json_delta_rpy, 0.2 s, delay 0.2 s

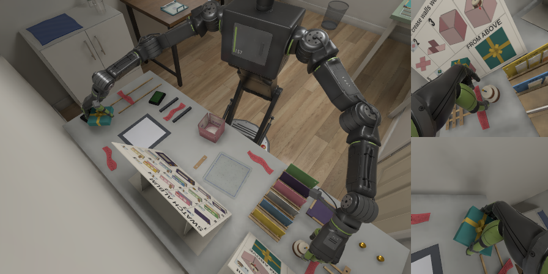R 617 -495 87, 0 1 -100, 59 -81 0, 95, tips 14 -11 123, 20 101 126, 4 99 126, -12 98 122, -28 96 107. L 622 511 74, 3 0 -100, -100 8 -3, 37, tips 15 -11 124, 15 -82 126, 6 -44 75, -10 -40 66, -22 -39 59. Base. Camera 848 280 838, -45 -31 -84, -54 84 -3

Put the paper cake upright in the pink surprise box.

{"right": {"grip": 0.84}, "left": {"position": {"x": 0.4, "y": -0.3, "z": -11.3}}}
